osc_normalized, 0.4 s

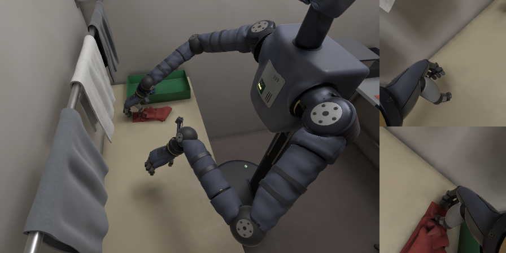R 658 -305 829, 0 1 -100, 100 6 0, 32, tips 15 23 124, 21 71 125, 4 70 125, -13 71 122, -28 73 110. L 519 80 914, 0 0 -100, -100 3 0, 52, tips 15 -13 124, 21 -80 125, 4 -80 125, -13 -81 122, -27 -83 109. Base. Camera 463 497 1636, -9 -64 -76, -99 14 0

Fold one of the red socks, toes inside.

[0.001, 0.000, -0.055, 0.000, 0.000, 0.000, 0.31, 0.000, 0.000, 0.000, 0.000, 0.000, 0.000, 0.000, 0.000, 0.000, 0.000, 0.000, 0.000, 0.000, 0.000, 0.000, 0.000, 0.000, 0.000, 0.000, 0.000, 0.000, -0.09, 0.000, 0.000, 0.000, 0.000, 0.000, 0.000, 0.000, 0.000, 0.000, 0.000, 0.000, 0.000, 0.000, 0.000, 0.000, 0.000, 0.000, 0.000]
